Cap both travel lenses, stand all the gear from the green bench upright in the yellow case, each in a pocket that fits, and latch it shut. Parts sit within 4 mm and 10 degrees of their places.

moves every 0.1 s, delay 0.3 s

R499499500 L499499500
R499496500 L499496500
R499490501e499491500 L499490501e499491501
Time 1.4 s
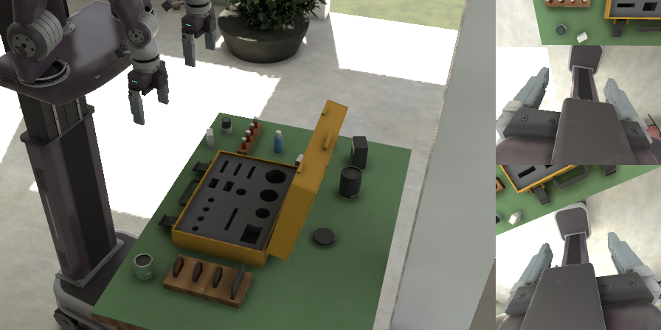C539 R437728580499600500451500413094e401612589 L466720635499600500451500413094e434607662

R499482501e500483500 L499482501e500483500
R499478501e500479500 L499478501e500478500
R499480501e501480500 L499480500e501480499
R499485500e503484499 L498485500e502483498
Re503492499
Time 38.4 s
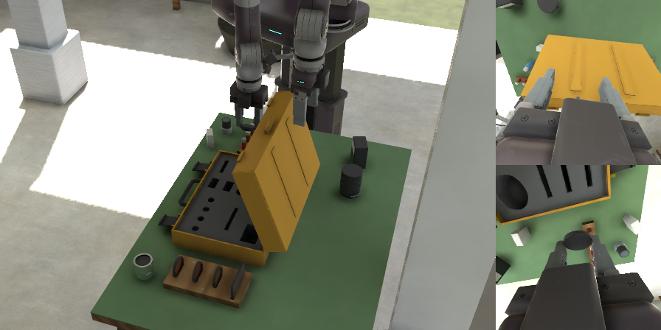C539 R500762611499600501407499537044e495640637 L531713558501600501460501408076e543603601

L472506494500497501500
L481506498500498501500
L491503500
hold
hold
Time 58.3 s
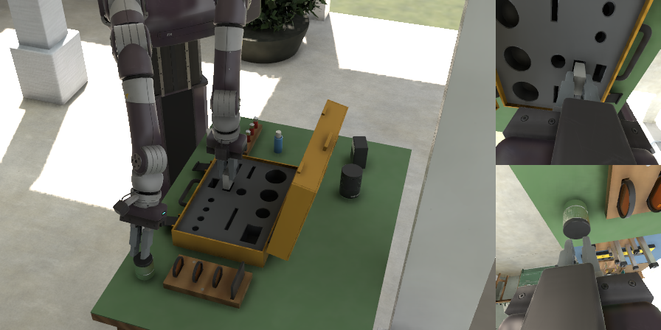C539 R435774500486591461594501467016e432676574 L485773570500600500405500532017e490664616

L501506501
hold
hold
R500499502500500500534 L500500502500500500540
L500500502500500500540
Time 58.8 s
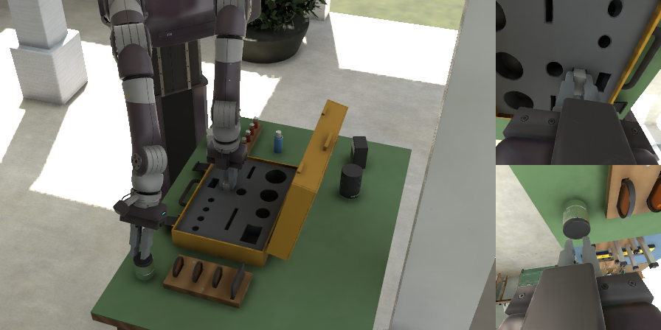C539 R435774500486591461594501467016e432676574 L485780569500600500405500532017e490671616

L500499502500500500540
R501498502 L501498501500500500515
hold
hold
R501498504 L500498502
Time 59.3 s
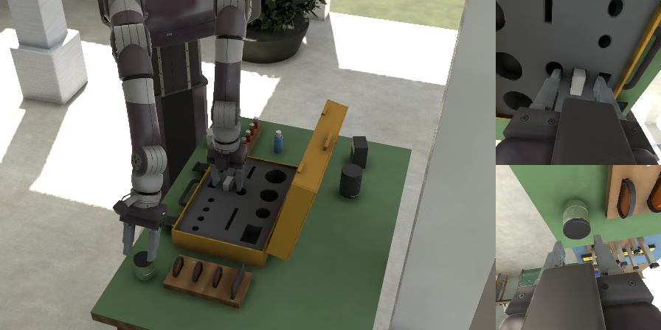C539 R435774500486591461594501467050e432676574 L485781570500600500405500532057e490671616

R505497513502503499500 L500489502
R512495525505508497500 L501479502
R518495539509514496500 L505476506
R522495551511519495500 L512476511
R525496560512523493500 L524477520
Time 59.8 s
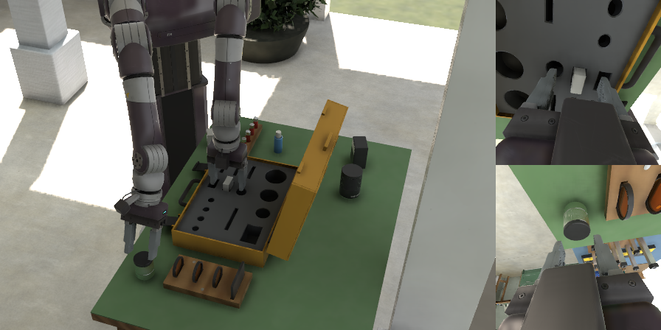C539 R436774502486592462594501466050e433674574 L485779569500600500405500532071e490669616

R525497566512525492500 L535479529500501501500
R522497568510524492500 L543479535
R518496569508521492500 L548478538499501500500
R515496570507518493500 L551478538498502500500
R513496568505515495500 L552479536498503501500
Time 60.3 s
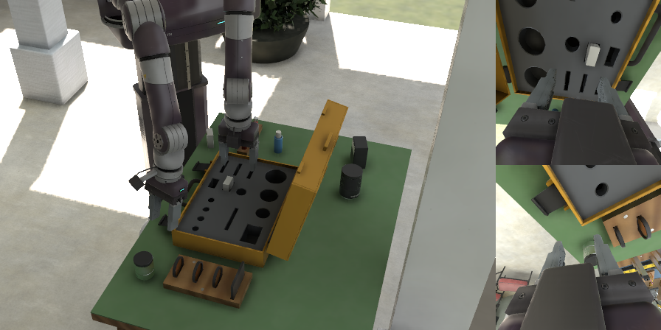C539 R447772525486597482579500438050e441660578 L493768575500600500405500532071e496652618

R512496568504513496500 L556482532497505501500
R511496568503511496500 L560484527496506502500
R510497568503509497500 L562490518495507502500
R510498568502508498500 L564497508494508502500e547504516
R510500569501508499500 L565505496494508502500e547518511
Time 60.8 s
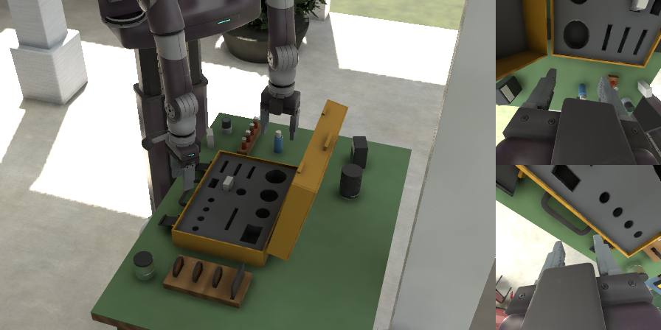C539 R456770562495600496553500415050e449647587 L519756594498600495407500537071e517635627

R510502569501509499500 L561512486494508502500e540530507
R510506568502510499500 L553517475495507502500
R511508564502510499500 L542519467497506501500
R510511555501510499500 L528519462
R508512545501510499500 L515518462499501499500
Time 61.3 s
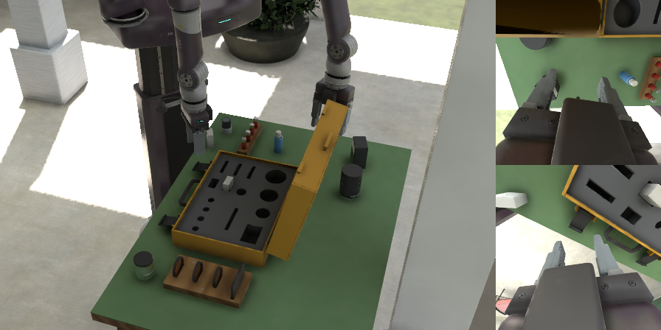C539 R463769601498600499536500407050e455643610 L556756597490598485414499551071e541640635

R506512535501509499500 L504515469
R504511524501508499500 L498512479
R501507513 L496507489
R499502505500502499500
hold
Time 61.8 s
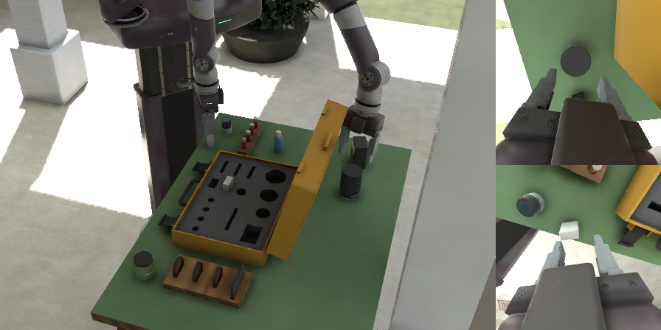C539 R470775627498600500518500402050e459649632 L570766578487598484417498556071e546665631

R498500501
hold
hold
hold
hold
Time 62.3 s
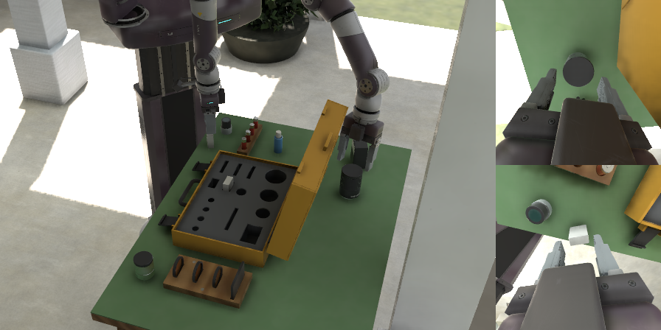C539 R470777630499600500513500401050e461650634 L570768576488598483417499556071e545669630

R498500500
L498499500
hold
hold
hold
R498509501 L498505499
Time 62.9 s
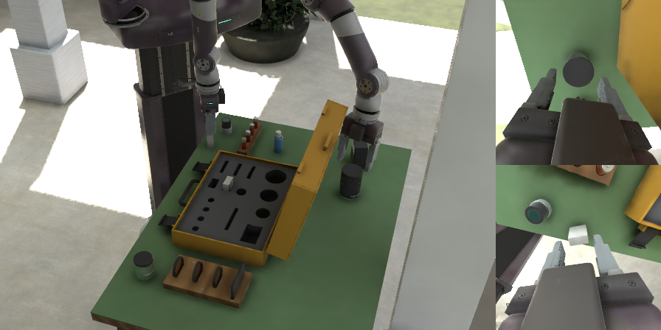C539 R470777630499600500514500401050e461650634 L569768575488598483417499556071e545669630

R497518501 L497512498
R498518500 L496519497
R499514500 L496520496
R499507500 L497514498
L498506500
R499499501
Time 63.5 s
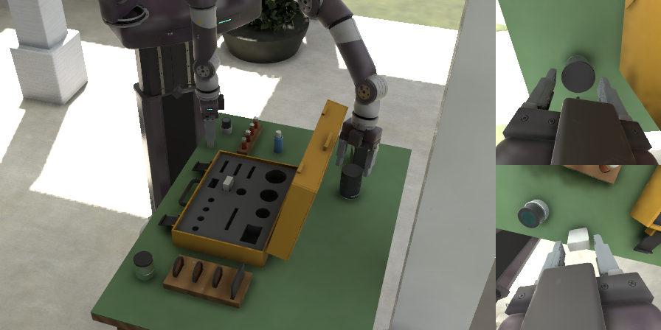C539 R470783630499600500513500401050e461656633 L569773574488598483417499556071e544675630

L498499501
hold
L499499500
hold
hold
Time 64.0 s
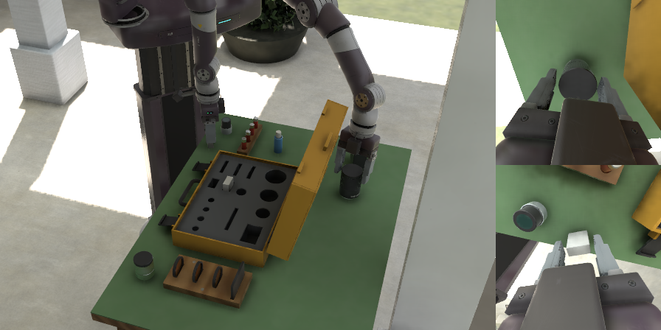C539 R470785630499600500513500401050e461658634 L568777574488598483417499556071e543680630

hold
hold
hold
L498498502
hold
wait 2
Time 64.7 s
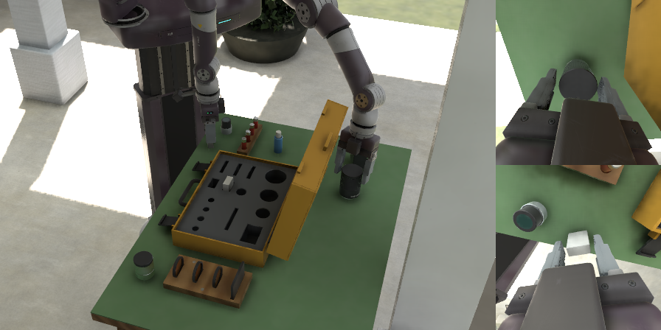C539 R470785630499600500513500401050e461658634 L568777573488598483417499556071e543681630

R498500501500500500479 L499499501500500499480
hold
hold
R499499500
R499495499 L499494502
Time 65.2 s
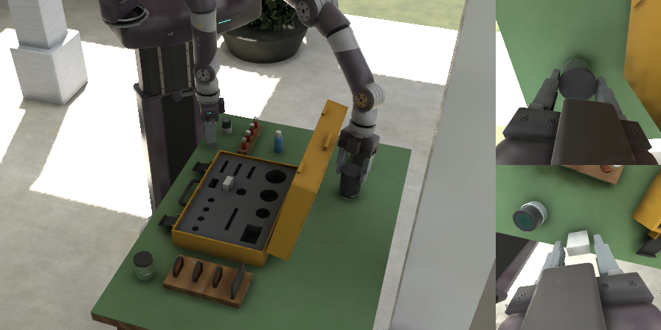C539 R470785630499600500513500401037e461658634 L568777574488598483417500556056e543680630

R498488496500500500493 L500485503500500500493
R496482487500502500504 L500479508499502501500
R493479476500504500500 L497482518497504503500
R494477464500506500500 L490484529495507504500
R496474453500510500500 L481482538495510504500
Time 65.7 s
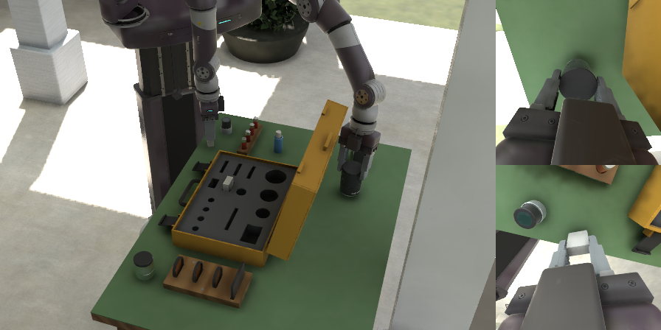C539 R469781628499600500513500401035e461656633 L569774574488598483417500556057e544676630

R498474448500515501500e501476453 L471480541496511503500e504475506
R501477446500518500500 L461478539498511503500
R503483446500519500500 L453476533499510501500
R507488447499519500500 L445475525501508499500
R508497451499516500500 L443478514503506498500
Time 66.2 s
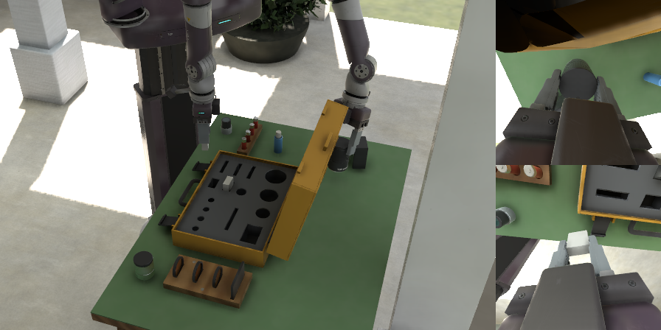C539 R468770608499600501498501400035e461643614 L561766590480595477426500567057e547655635

R510505456499510500500 L447484501504504498500
R511510463499505500500 L453491488504502498500
R509511473 L460498475503501497500
R506508484 L467505467502500497500
R503503494 L475510464501499498500
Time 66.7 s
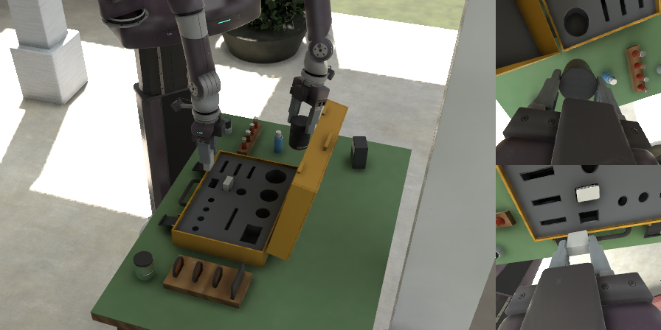C539 R472767580499600501468501405035e456644601 L532755600480597483435500576057e532636635

R500500500 L482511467
L489511474500499500500
L494508483
L497503492
hold
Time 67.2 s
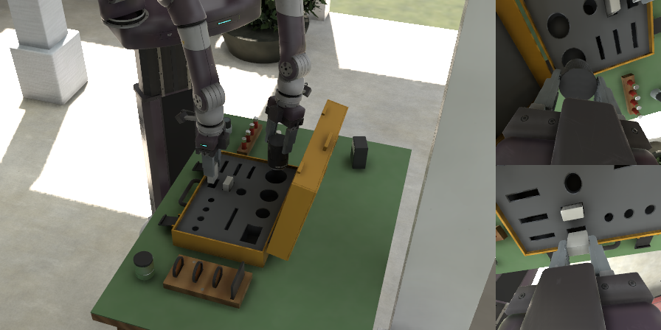C539 R474770573499600501467500406035e456650597 L518760583484598487435499576057e518642625

hold
hold
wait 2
R500499501 L501499502
hold
hold
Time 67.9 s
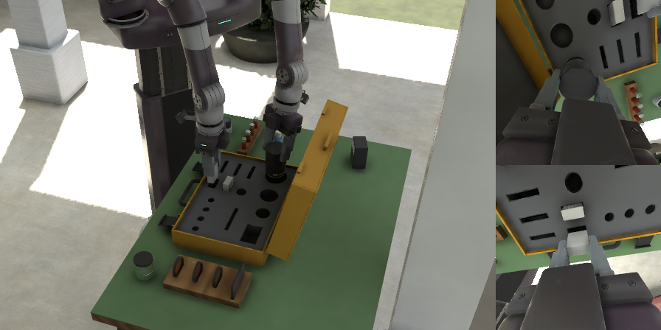C539 R474770573499600501467500406035e456650597 L517762579484598487434499575057e517646623

R500498502
hold
L499499501
R499503501 L500503501
R499509502 L500507501
R500510502 L500509502499500500500
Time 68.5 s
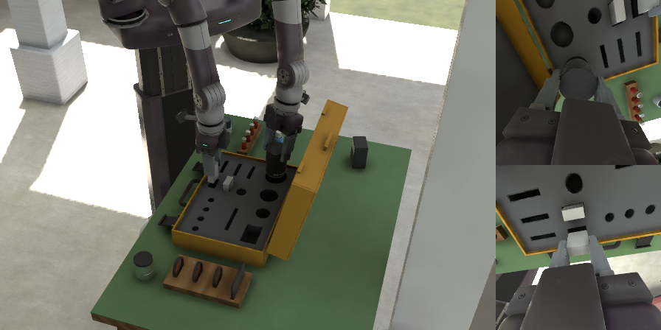C539 R475770573499600501467500406035e456649597 L517762579484598487434499575057e517646623

R500509501 L500508501
R500513501 L500510501
R499519502 L499513502
R500515501 L499514501
R500507501 L499514501
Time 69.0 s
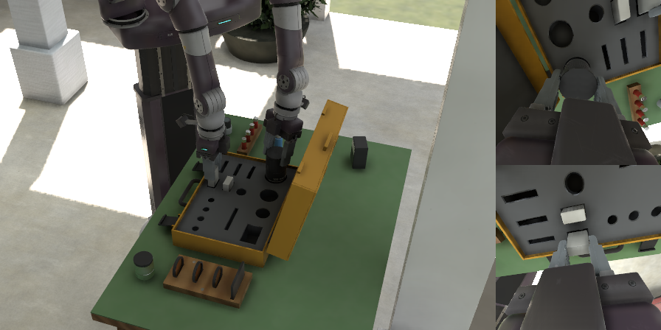C539 R475774574499600501467500406035e457653597 L517766579484598486434500575057e518650622

L500510501
R499499501 L500505502
R499499501
hold
hold
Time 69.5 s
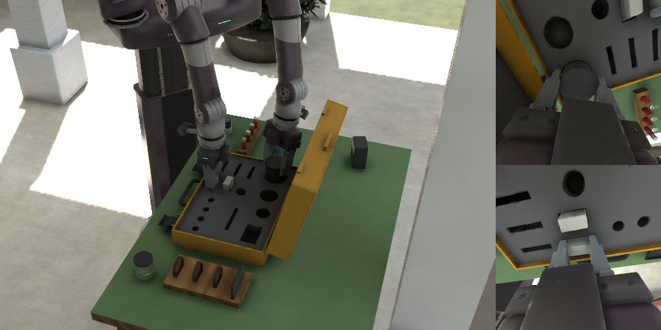C539 R475781574499600501467500406035e458659596 L517774579484598486434500575057e518657620

R500499501500500500510 L499499502500500500510
hold
hold
hold
R499496501 L500496501
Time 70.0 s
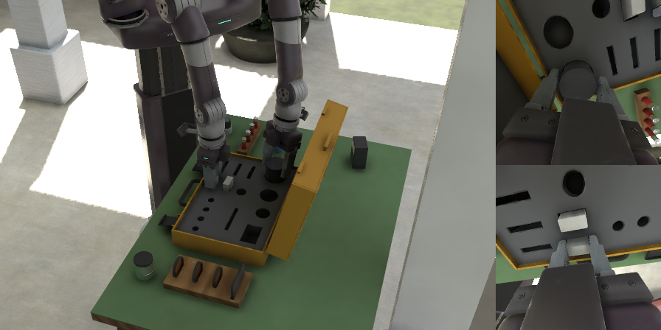C539 R475781574499600501467500406045e458659596 L517775579484598486434500575067e518658620

R499487501 L500487501
R501481504 L500480502
R505482509 L501479506501501499500
R510485517 L505481514502501498500
R519486526 L511483525503500497500
R529486534 L518484535504498496500
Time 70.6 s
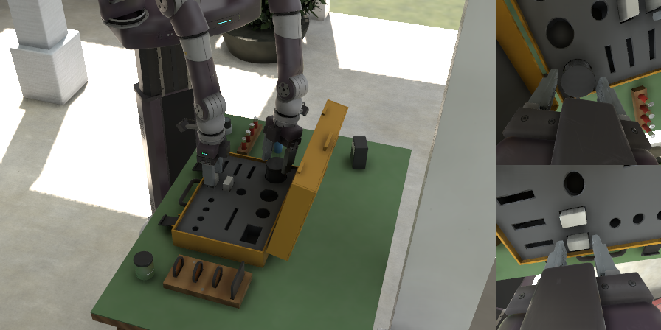C539 R475777574499600500467500406045e458655597 L517771579484598486434500575067e518654621

R537486540500501500500 L526484542505494495500
R543486544 L534485544506487495500
R546488544 L543488538506480495500
R546492544 L551494528505475496500
R544498544 L557501519504473498500
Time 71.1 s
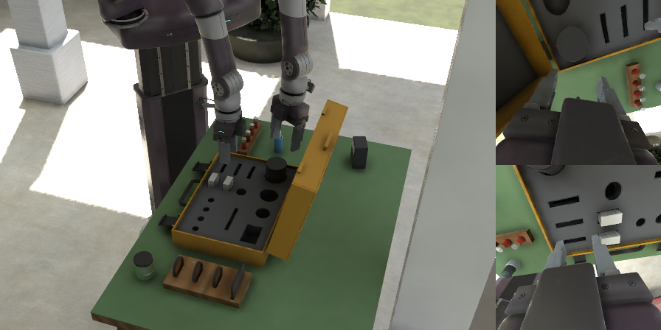C539 R487769589499600500467499406045e466648608 L525761594491599491431500573067e521641627

R541503542501500499500 L561506513504472498500
R534508537 L561511508503474498500
R526510531501499499500 L557515505503477498500
R518510522 L547517502502481499500
R511509514 L537517500501485499500
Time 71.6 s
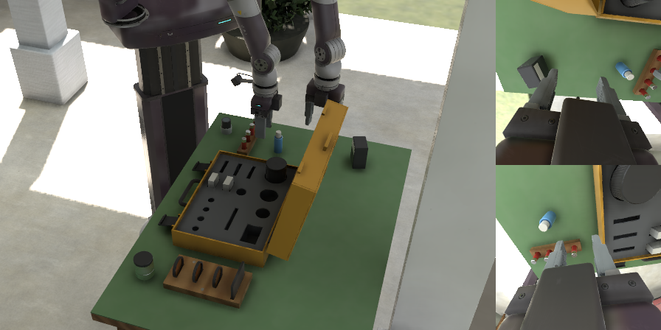C539 R511766611498600499466499406045e479649625 L553759607498600497407499536067e538640634

L526515498500490498500
L516510498500494498500
L506505500500497499500
R499499501
L499499500
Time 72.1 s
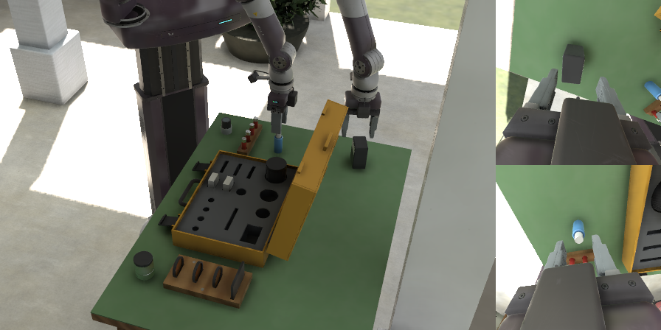C539 R521771622498600500467500406045e484655632 L576768608499600500400499506067e550654638

hold
R499502500500500500494 L499501500500500500485
R499510500 L499507500
R498518500 L498513500
R498524501 L498518500
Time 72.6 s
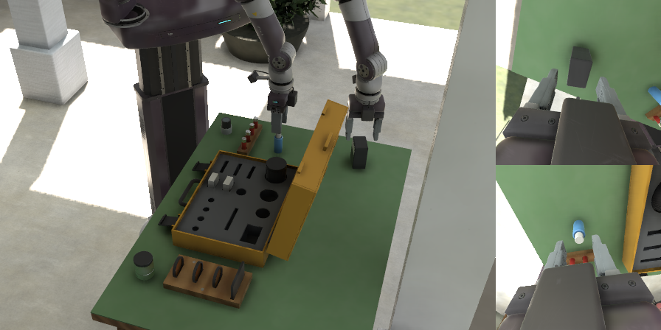C539 R521771622499600500467500406045e484655632 L579770607500600500400500502067e551656638

R499523501500499499500 L499518501
R499515501 L499512501
R498506500 L498505501
R498501500
hold
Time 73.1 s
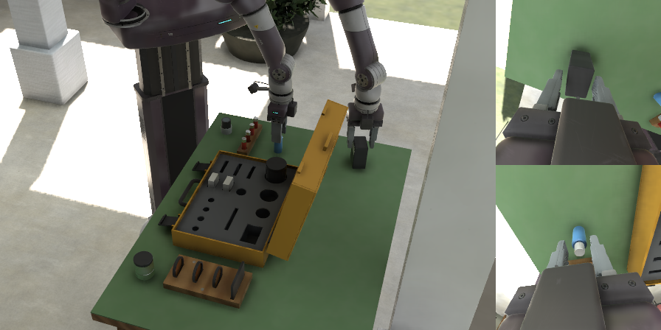C539 R521781622499600500468500405039e485664632 L579778607499600501400499502052e552664637

hold
L499499500
hold
hold
L498498500
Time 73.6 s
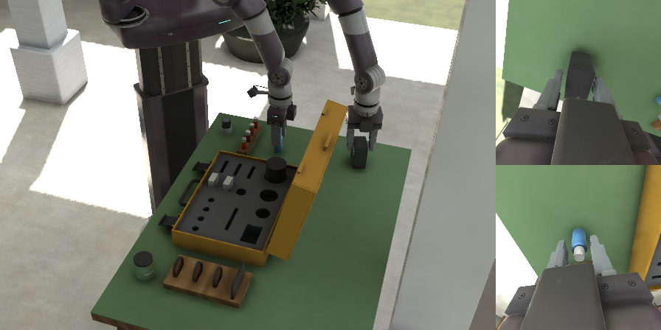C539 R521783622499600500468500405039e486666632 L579779607499600500400499502052e552665637

R498499500
hold
hold
R498499501500500500482 L498499500500500500480
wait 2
R499499500
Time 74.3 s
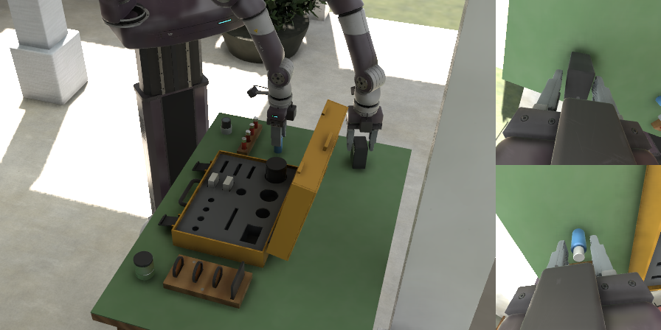C539 R521783621499600500468500405039e486666631 L579779607499600500400499502052e552665637

L499498501500500499492
R497493498500502500496 L501494502500498499500
R495486495500503500500 L503489503500497500500
R490479487500507500500 L509483506500492500500
R484475479500513500500 L516479510500486500500
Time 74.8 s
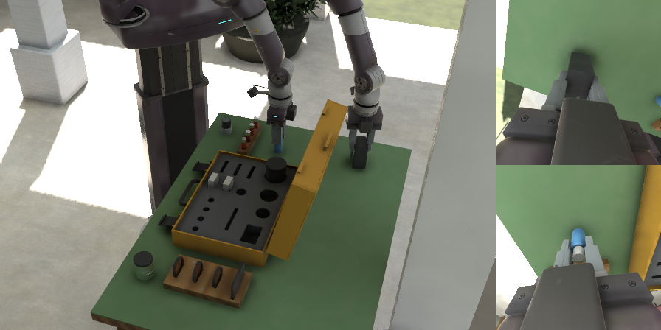C539 R521783621499600500468500405024e486666631 L579779607500600500400500502038e551665637

R480469470500517500500 L518476511500483500500
R476466463499520501500 L515476510500482500500
R474467458499520501500 L512480507500485499500
R474470455500519500500 L508485505500489500500
R475478452500515500500 L504491503500494500500
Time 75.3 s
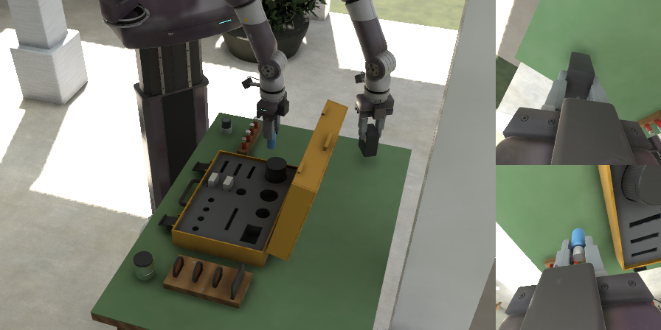C539 R514770610500600501448501415024e481654625 L587769611499600500402500479038e554659641

R477487450499511501500
R479498449499508501500
R480507450499505500500
R483514457499502500500
R486517466
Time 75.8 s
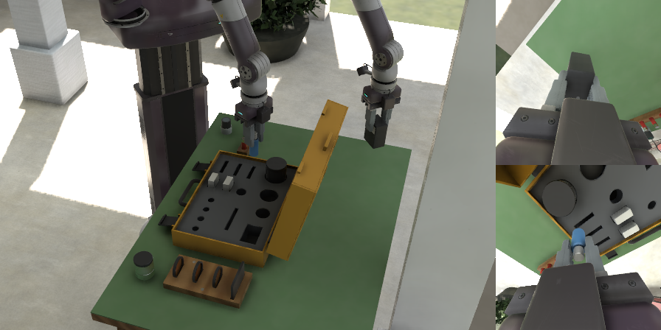C539 R502758588500600501427500431024e470644611 L590764613500600500406500466038e556654643

R489516475
R492513483
R495508491
hold
hold
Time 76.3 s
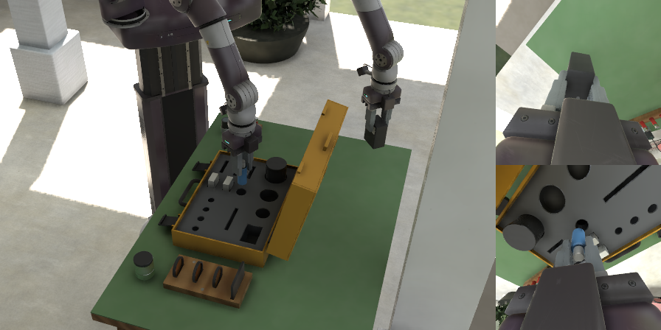C539 R494766566499600501424500435024e464654599 L590765613500600500406500466038e556654643

hold
R499504500501500500500
R499510500
R499511500501500499500
R499509500
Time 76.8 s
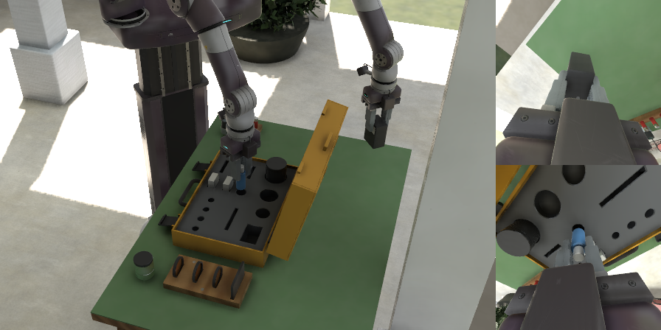C539 R494768565500600500424500435024e464656597 L590765613500600500406500466038e556654643

R498511500
R498514501
R499515501
R499515501
R498511501
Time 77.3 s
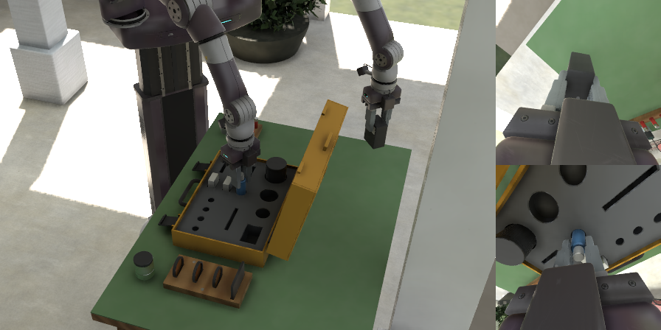C539 R494775564500600502424501435024e464662596 L590765613500600500406500466038e556654643

R498505500
hold
hold
R499500501500500500510
hold
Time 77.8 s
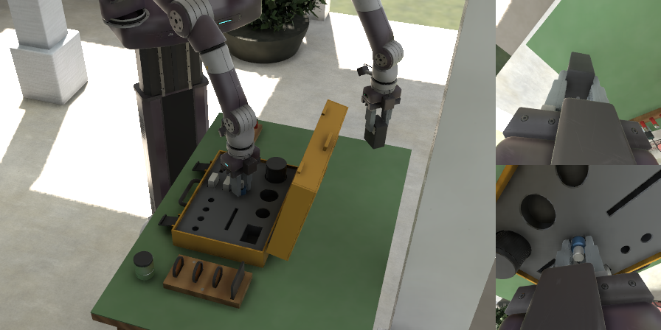C539 R494781564500600502424501435024e465668596 L590765613500600500406500466038e556654643

hold
hold
R498497501
R498489501499500500500
R498480500499500501500
R498475501
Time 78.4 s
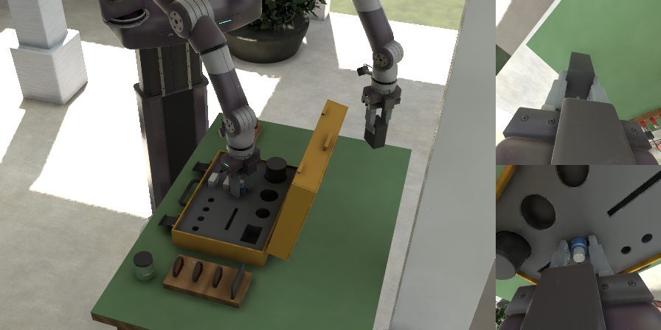C539 R494781564500600502424501435034e465669596 L590765613500600500406500466038e556654643

R496475503
R488479510500503500500
R478484518500506500500
R472486523500512500500
R469488525501516500500
